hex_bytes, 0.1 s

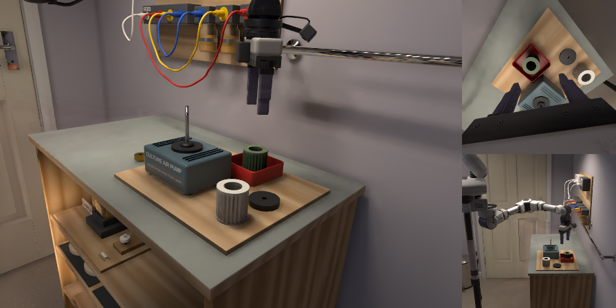R 56 119 615, 0 100 1, 17 1 -98, 78. Camera 294, 1 35 94, 100 -4 0

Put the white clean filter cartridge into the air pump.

7709037DE7F07FF7B54A7
